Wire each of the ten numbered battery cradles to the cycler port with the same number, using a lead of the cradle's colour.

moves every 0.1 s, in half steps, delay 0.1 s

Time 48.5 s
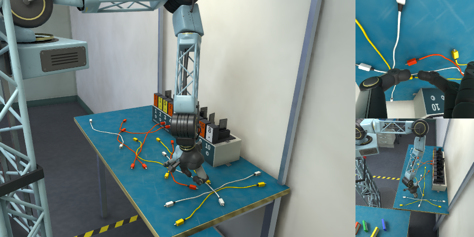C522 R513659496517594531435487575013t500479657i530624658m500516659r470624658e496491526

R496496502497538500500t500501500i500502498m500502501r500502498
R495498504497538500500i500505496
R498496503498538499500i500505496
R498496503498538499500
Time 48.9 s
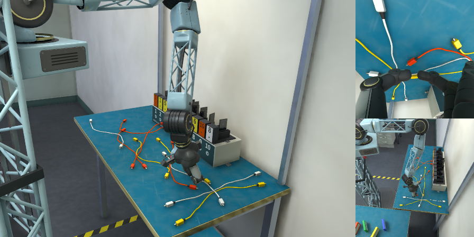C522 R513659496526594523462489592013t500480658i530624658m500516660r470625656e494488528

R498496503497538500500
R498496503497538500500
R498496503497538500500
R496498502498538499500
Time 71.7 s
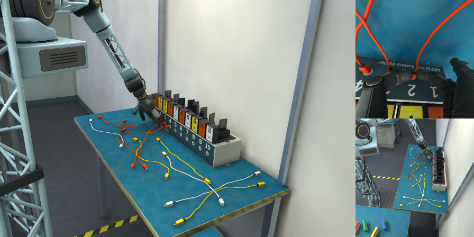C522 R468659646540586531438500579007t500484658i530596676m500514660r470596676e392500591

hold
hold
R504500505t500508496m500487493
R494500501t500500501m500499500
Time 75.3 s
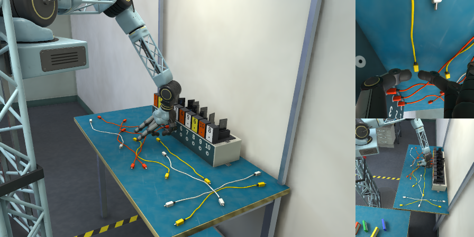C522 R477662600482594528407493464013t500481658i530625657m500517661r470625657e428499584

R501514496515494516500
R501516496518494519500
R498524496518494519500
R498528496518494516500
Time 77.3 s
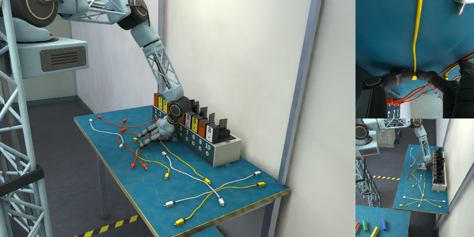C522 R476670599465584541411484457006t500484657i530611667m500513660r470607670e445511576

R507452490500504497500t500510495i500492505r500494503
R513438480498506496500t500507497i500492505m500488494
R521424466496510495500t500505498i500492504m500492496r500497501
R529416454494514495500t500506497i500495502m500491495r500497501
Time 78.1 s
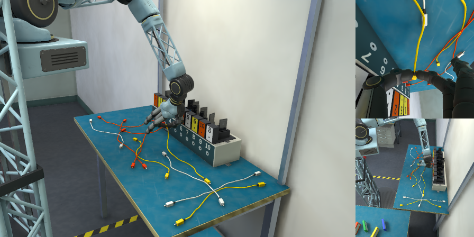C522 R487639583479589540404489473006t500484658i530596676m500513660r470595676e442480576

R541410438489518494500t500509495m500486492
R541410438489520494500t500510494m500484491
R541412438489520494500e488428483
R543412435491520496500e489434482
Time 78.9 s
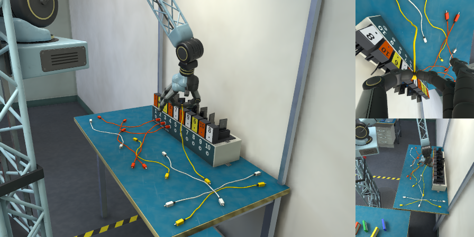C522 R504606559494594533400493501006t500484658i530595676m500513661r470594676e440453568

R551420435496522499500
R553420435496522499500e507454470
R556422432497522500500e510460470
R556424432498522499500
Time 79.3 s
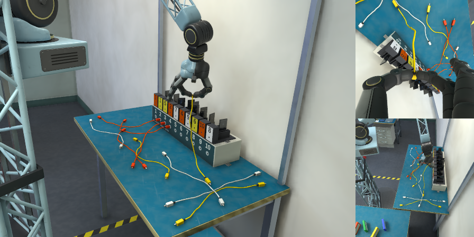C522 R515589545500595530401495516006t500484658i530595676m500513661r470594676e441442562

R549420434500526500500
R538414439500530500500m500485491
R500416460500534500500t500507495i500499500m500488493
R454424491500534500500t500508495m500487492
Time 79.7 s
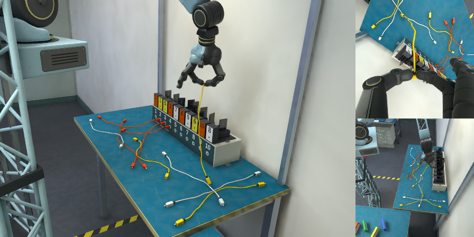C522 R523570531507595530408495538006t500484658i530595676m500513661r470594676e440429553

R416444522497530500500t500509494m500485491e392440504
R399466542497522500500t500510494m500484490e383452513
R395486554499516502500e386462512
R397496558500514500500
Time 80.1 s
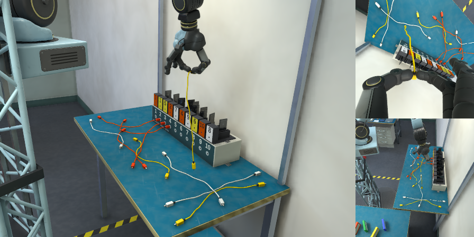C522 R507562536512595528415495553006t500484658i530594676m500513661r470594676e424420553

R397500558500512500500
R396502559499508502500
R397504561499508502500e401480496
R400506560499508502500e400484493
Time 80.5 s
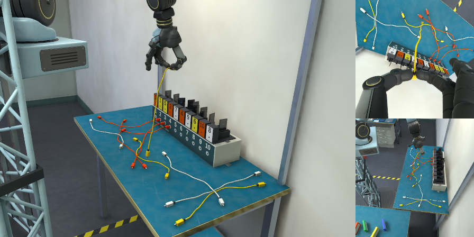C522 R486562548514595527420495559006t500484658i530594676m500513661r470594676e402413553

R402506561500510500500e401486489
R401506563502510501500e406486482
R404508565502510501500e410490483
R407510568499510502500e415494484
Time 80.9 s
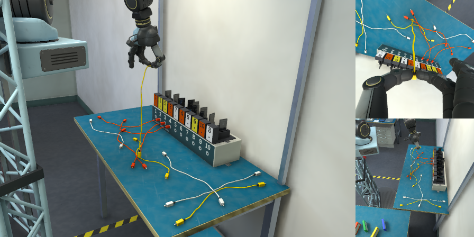C522 R466563561516595526424495565006t500484658i530594676m500513661r470594676e381410551

R412514574499510502500e421502489
R417520581500510500500
R429532585500512500500
R440540590502512501500
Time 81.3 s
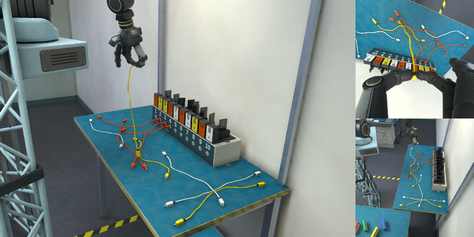C522 R448566577517596524430495571006t500484658i530594676m500513661r470594676e365411549

R449548592502510501500e453550537
R450554590502508501500
R449558589500508500500
R450558587501508498500
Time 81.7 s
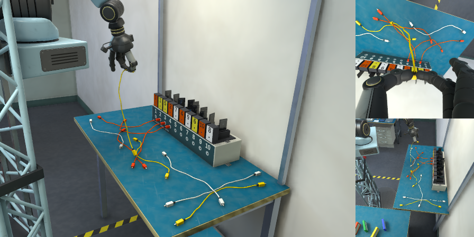C522 R436579598519596522436495577006t500484658i530594676m500513661r470594676e353423557

R457562585503508500500e463568540
R462568584502506501500
R472576584502504501500
R485582581502504501500
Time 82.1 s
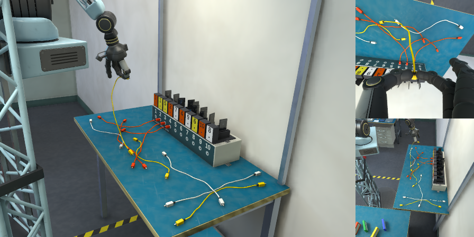C522 R428591613520596521440495580006t500484658i530594676m500513661r470594676e347434564

R498588573501504498500
R506592569e505598551
R515594566e516600549
R525596561502500501500e525598546
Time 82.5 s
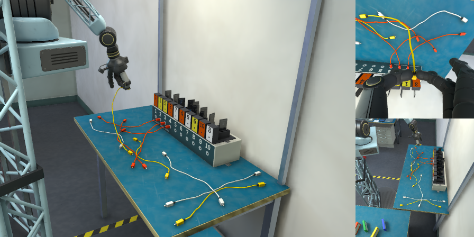C522 R427612630521596520442496581006t500484658i530594676m500513661r470594676e347458576

R533596557503500500500e535598544
R535598554504500498500
R536598549506500492500
R541598545507500488500
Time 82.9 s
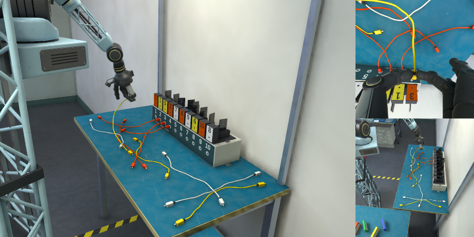C522 R434632641523595521442496582006t500484658i530594676m500513661r470594676e354479584

R546596539509498484500
R550594533511498478500e510614513
R549584524512500477500
R543570519512500477500
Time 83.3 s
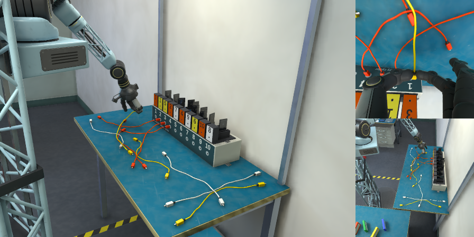C522 R442650647534591526442498581006t500484658i530594676m500513661r470594676e357495587

R538552516510500483500
R532538514506498489500
R523518510
R512506504m500485491
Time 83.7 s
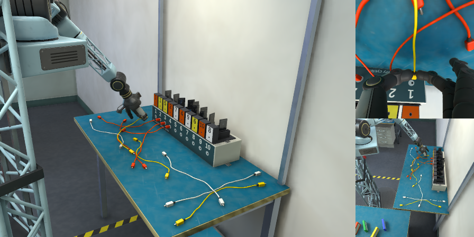C522 R449660651542585530442500581006t500484658i530594676m500513661r470594676e356513586

Rt500507496m500489494r500499500
R500498500501500498500t500505497m500492496
hold
Rr500501500
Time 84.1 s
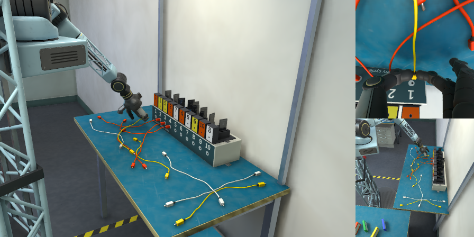C522 R449660651543585531442500581006t500484658i530594676m500513661r470593676e356515586

hold
hold
R511500506e518494506
R520500513499502502500e543482512
R530498517
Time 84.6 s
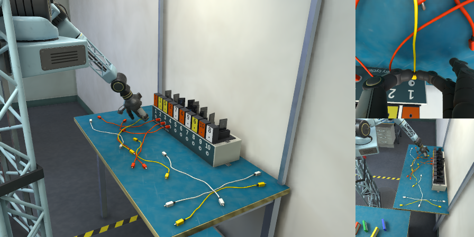C522 R450660651543585531442500581006t500484658i530594676m500513661r470594676e356515586

R530496520499502502500e558480513
R528498516e540494507
R522498514e520506503
R516500509e507512500
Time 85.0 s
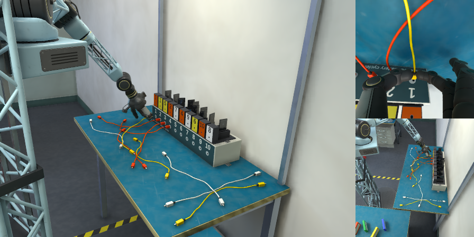C522 R456660655543585529443500582006t500484658i530594676m500513661r470594676e367512589

R511498508e507506500
R509500504
R508500506
R505500504
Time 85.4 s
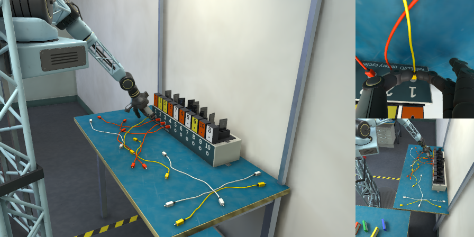C522 R459660656543586529443500582006t500484658i530594676m500513661r470594676e368514589

R503498502m500491495
Rt500506497i500501500m500490494
Rt500507496m500488493
Rt500509495i500501500m500485491r500501499
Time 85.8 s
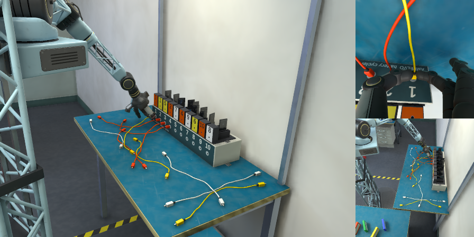C522 R459660657543586529443500582006t500484658i530594676m500513661r470594676e369514589

R508500503t500514492i500501499m500478486r500502499e504506501
R512500507502496501500t500515490m500476483r500501499e503512500
R516500512500494500500t500516490i500499500m500475483e501518498
R516500515500494500500r500499500e501522498
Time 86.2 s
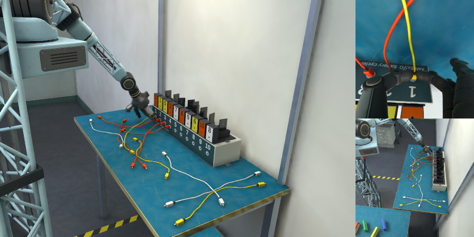C522 R460660657542586530442500582006t500484658i530595676m500513661r470595676e369515589

R518500516500494500500e510514500
R518502513500492500500e514508501
R515500514e510508500
Re510504500
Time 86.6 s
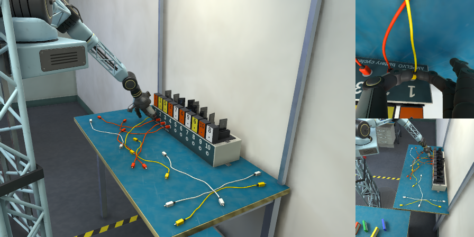C522 R461660658541586531439500579006t500484658i530595676m500513661r470594676e369517589

hold
hold
R506498505t500513493m500480488
R497498500t500504498m500493497
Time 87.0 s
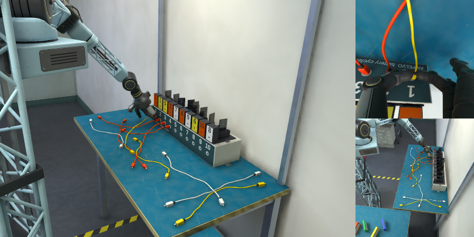C522 R461660658541586532438500579007t500484658i530595676m500514661r470594676e368517589

R496500499t500499500m500499500
R494498498m500501500
R490490493t500499500
R482478487t500498500m500502500
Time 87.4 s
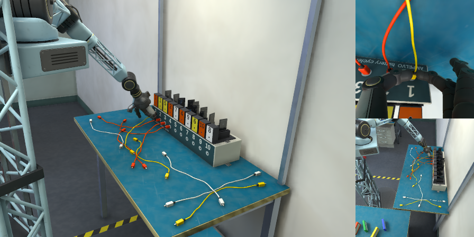C522 R460660658541586532438500578008t500483658i530595676m500514661r470594676e367516588

R476464479500504500500t500497500i500510495m500504500r500510495
R478458469499512502500t500498500i500520489r500516492
R485468456499522504500i500518490m500502499r500521488e499438504
R491482448499528504500i500519488r500515490
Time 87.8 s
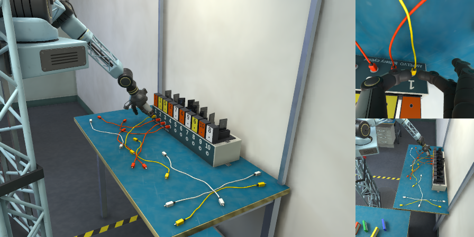C522 R456654655541586531440500580013t500481658i530603672m500517661r470602672e362510588

R490496443499530504500i500512491r500513491
R492498444499532504500i500509493r500509493e456506489
R494502438498534506500i500504496
R492502434498536506500i500503497r500504497
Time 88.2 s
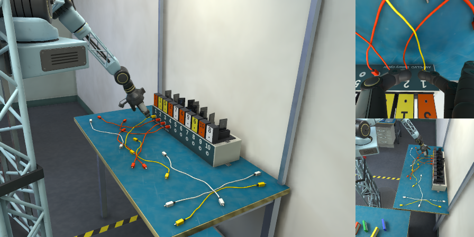C522 R454652644544587522458498591013t500480658i530620661m500517660r470620660e360503588

R490502430498538506500i500505496
R491506426499540504500i500503497
R489506424499540504500
R489506422501540506500i500505496
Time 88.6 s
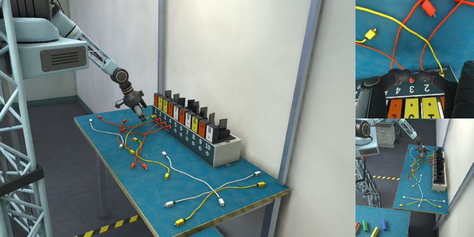C522 R452653627544589509487497599014t500480658i530621661m500517660r470625657e346510584

R491506418501540506500i500505496
R491506416501538506500
R488506416501538506500
R485506419502538507500
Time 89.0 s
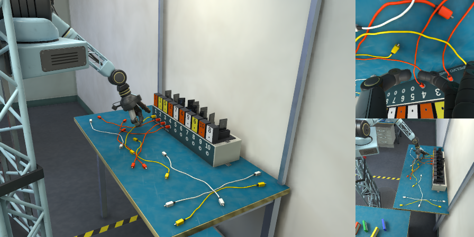C522 R450654613542591499511496599014t500480658i530624658m500517660r470624657e342511582

R487506420502540507500
R490506423502540504500
R491504426502538504500
R489504427504538505500
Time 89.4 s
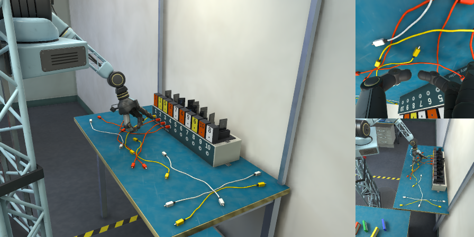C522 R447655596537592490539494592014t500480658i530625657m500517660r470624657e341510582

R493504430504540505500
R491506431504540505500
R490508433504538505500
R491512436503536502500
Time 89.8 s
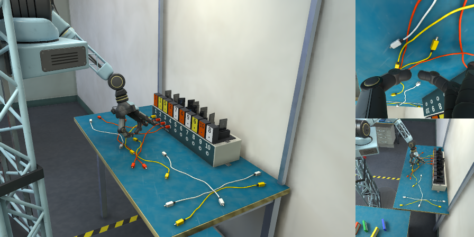C522 R445656581530594484563493578014t500480658i530625657m500517660r470624657e343508583

R493518442503532502500
R495526464502522501500
R499530482502510501500
R499522494
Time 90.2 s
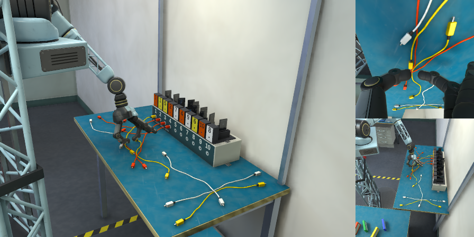C522 R443660570525595480579493561014t500480658i530625657m500517660r470624657e348509585

hold
R499498502500500500500
hold
R502500501
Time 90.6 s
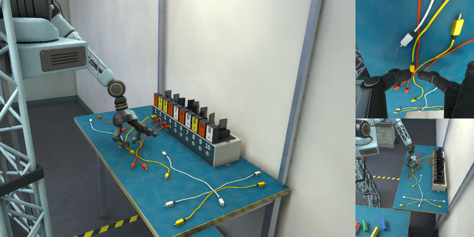C522 R443662570524595480579492561014t500480658i530625657m500517660r470624657e349510585

hold
hold
R498502499497500498500
R496506499493500490500
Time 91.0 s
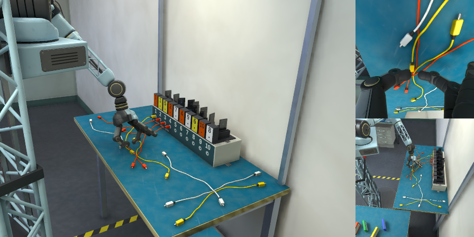C522 R443662570524595480579492561014t500480658i530625657m500517660r470624657e349510585

R493512500490498483500
R491516498487496478500
R494514498489498482500e420576453
R498510499494498488500e446556465
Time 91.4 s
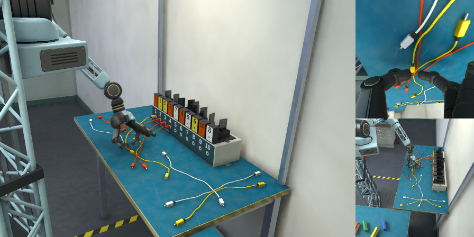C522 R442665569536589473577488563014t500480658i530625657m500517660r470624657e334522577

Re478526483
hold
hold
hold
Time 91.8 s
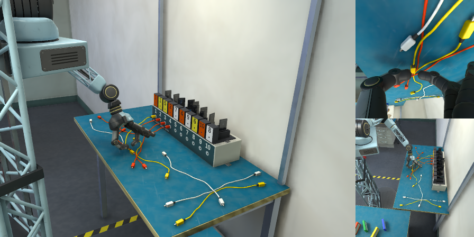C522 R442665569539588472576486563014t500480658i530625657m500517660r470624657e331526575

hold
hold
hold
R498482499503502502500
R500466497508504506500
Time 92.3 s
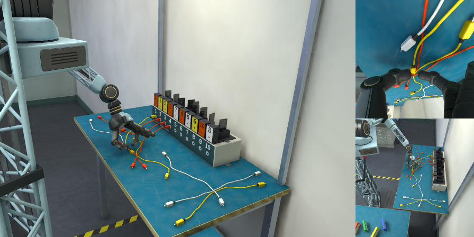C522 R442666569539588472576486563014t500480658i530625657m500517660r470624657e331526575

R501458498510504507500
R501466496508504506500
R500478497
hold
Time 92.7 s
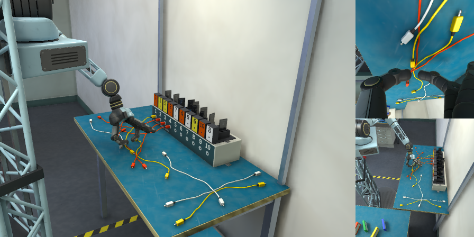C522 R442659569535591476578486560014t500480658i530625657m500517660r470624657e335514579

hold
hold
hold
R500502503502500501500
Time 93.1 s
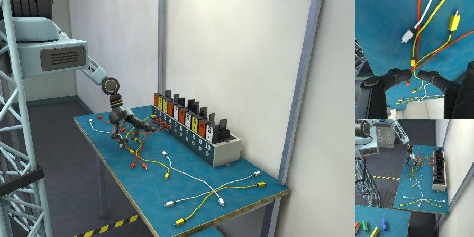C522 R442657569534591476579486560014t500480658i530625657m500517660r470624657e335513579

hold
R501502506502498501500
R500504507503498502500
R499506512506496502500
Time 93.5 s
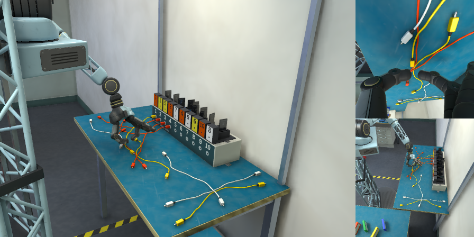C522 R442658570534591478578486561014t500480658i530625657m500517660r470624657e336513580

R500506513506496502500
R499506514507496500500
R500506517509496502500
R501508518509494502500e517492508
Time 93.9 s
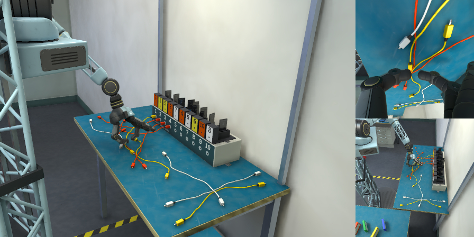C522 R441660573533593484577483562014t500480658i530625657m500517660r470624657e339511581

R503506520509494502500e517490508
R504506521510496500500e517490508
R506504522511496498500e517488508
R507504520510494497500e521488508
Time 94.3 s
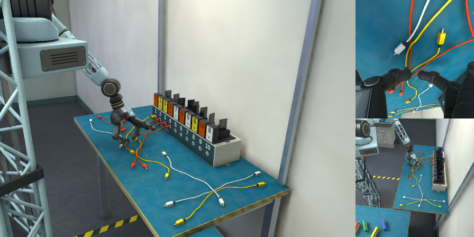C522 R442661577533594490575480563014t500480658i530625657m500517660r470624657e341509582

R510502520510494497500e517486508
R511502518510496497500e521488508
R512500517508496496500e520490507
R512498517506496495500e520486507
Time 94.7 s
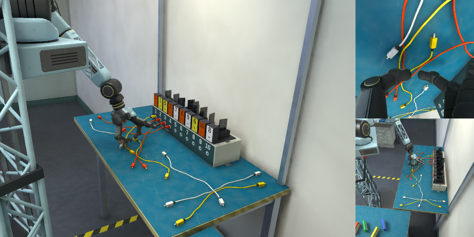C522 R444661581536593497572474564014t500480658i530625657m500517660r470624657e346507584

R513498512505496494500e520486507
R516496509506498492500e524484508
R515496504505500494500e523484510
R516494499502500494500e526484509
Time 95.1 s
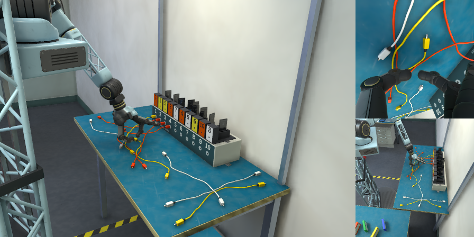C522 R447661584541591502569468565014t500480658i530625657m500517660r470624657e352503586

R514494498500500493500e527482508
R514494495498502493500e526482509
R513496490496502495500e526486509
R510496487496502495500e525482506
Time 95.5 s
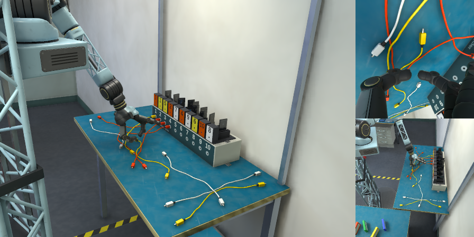C522 R450659583544590501568466564014t500480658i530625657m500517660r470624657e356500587

R508496483495504496500e528484506
R505496484492506497500e526486505
R502498481491506498500e526486505
R500498480493504500500e526484505
